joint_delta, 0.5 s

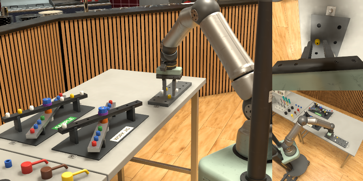R joints -4 36 -17 92 12 54 35, 593 -80 842, 0 0 -100, 79 61 0, 30. Torso joints 408. Base. Camera -646 965 1422, 78 -54 -33, -58 -81 -4

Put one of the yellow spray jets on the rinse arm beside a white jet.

R502509503506503484497500 B500500500
